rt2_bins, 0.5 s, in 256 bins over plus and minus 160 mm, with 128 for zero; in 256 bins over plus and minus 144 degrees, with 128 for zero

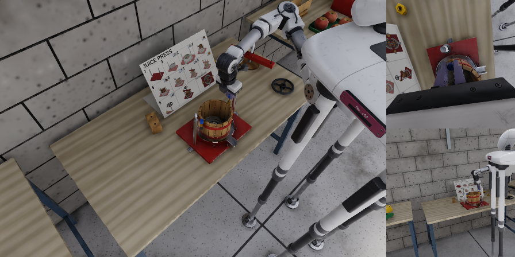R 475 250 920, 9 -24 -97, -94 -35 0, 15. Base. Camera -228 721 1806, 54 -22 -81, -38 -93 0

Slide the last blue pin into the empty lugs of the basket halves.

0 128 128 119 128 128 128 255 128 128 128
